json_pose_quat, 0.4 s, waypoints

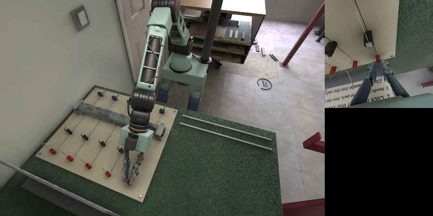R 768 22 54, 65 0 -76, 0 100 0, 16. Base. Camera 873 201 644, -58 -23 -78, -35 94 -2
{"arm": {"position": [0.768, 0.022, 0.054], "rotation": [0.345, -0.002, 0.939, -0.001], "gripper": 0.016}, "base": [0.000, 0.000, 0.000]}

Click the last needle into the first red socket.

{"arm": {"position": [0.759, 0.022, 0.063], "rotation": [0.346, -0.002, 0.938, 0.000]}}
